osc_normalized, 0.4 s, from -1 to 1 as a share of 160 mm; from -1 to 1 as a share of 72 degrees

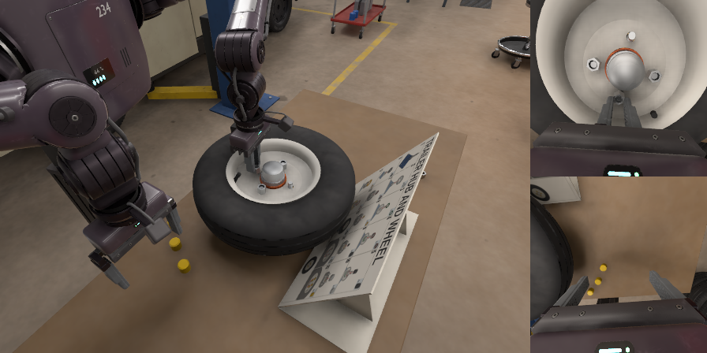R 338 -260 221, -1 1 -100, -25 -97 -1, 110. L 401 64 157, 0 0 -100, -15 -99 0, 18. Base. Camera 624 -442 664, -25 66 -71, 95 32 -4

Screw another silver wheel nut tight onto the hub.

[0.000, 0.002, 0.000, 0.000, 0.000, 0.000, -1.00, 0.018, 0.031, -0.001, 0.001, 0.001, -0.627, 0.83, 0.000, 0.000, 0.000]
